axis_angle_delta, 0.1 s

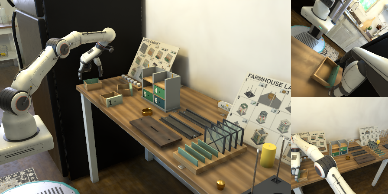R 578 341 78, 2 16 -99, -99 14 0, 79, tips 22 -2 177, 21 134 178, 9 62 105, -14 57 93, -30 56 85. Base. Camera -77 -1412 694, 48 78 -39, 85 -53 -2

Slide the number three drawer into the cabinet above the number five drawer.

position: 0.1 0.3 -1.4; rotation: 0.81 -0.51 0.28 0.2; gripper: 7.8; thumb: 0.0 0.0 0.0; index: 0.0 0.0 0.0; middle: 0.0 0.0 0.0; ring: 0.0 -0.1 -0.1; little: 0.1 0.0 -0.1
base: 0.0 0.0 0.0
